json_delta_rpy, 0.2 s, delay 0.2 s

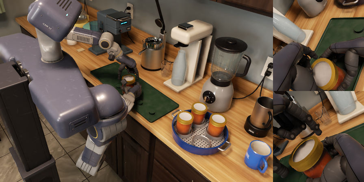R 481 192 68, 21 93 -31, 98 -22 0, 63, tips 16 7 124, 22 85 125, 4 86 125, -13 87 122, -27 83 109. L 480 189 125, -1 1 -100, -81 59 1, 58, tips 15 3 125, 15 -97 126, 6 -44 74, -10 -40 66, -21 -39 60. Base. Camera -192 -668 841, 52 61 -60, 77 -64 2

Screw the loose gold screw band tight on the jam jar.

{"right": {"grip": 0.51}, "left": {"position": {"x": 0.3, "y": -0.3, "z": 0.7}, "rotation": {"roll": 0.2, "pitch": -0.3, "yaw": 18.6}}}
